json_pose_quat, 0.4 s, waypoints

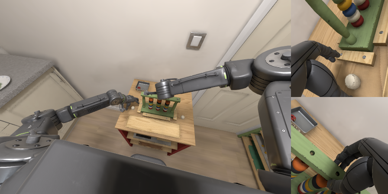R 486 2 990, 1 -3 -100, 100 0 1, 23, tips 13 22 104, 20 57 105, 6 58 105, -8 36 47, -17 33 45. L 464 187 849, 0 -1 -100, -77 64 0, 81, tips 12 10 103, 20 -89 104, 5 -89 105, -8 -34 55, -18 -33 50. Base. Head 12 54. Camera 126 17 1468, 57 12 -81, 21 -98 0
{"right": {"position": [0.486, 0.002, 0.990], "rotation": [0.013, 0.705, 0.709, -0.007], "gripper": 0.023, "thumb": [0.013, 0.022, 0.104], "index": [0.020, 0.057, 0.105], "middle": [0.006, 0.058, 0.105], "ring": [-0.008, 0.036, 0.047], "little": [-0.017, 0.033, 0.045]}, "left": {"position": [0.464, 0.187, 0.849], "rotation": [0.001, 0.423, -0.906, 0.003], "gripper": 0.081, "thumb": [0.012, 0.010, 0.103], "index": [0.020, -0.089, 0.104], "middle": [0.005, -0.089, 0.105], "ring": [-0.008, -0.034, 0.055], "little": [-0.018, -0.033, 0.050]}, "base": [0.000, 0.000, 0.000], "head": [0.210, 0.944]}

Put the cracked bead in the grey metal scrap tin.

{"right": {"position": [0.485, 0.002, 0.990], "gripper": 0.022, "thumb": [0.013, 0.021, 0.104]}, "left": {"gripper": 0.065, "thumb": [0.012, -0.003, 0.104], "index": [0.020, -0.077, 0.105], "middle": [0.005, -0.077, 0.105], "little": [-0.017, -0.033, 0.049]}}
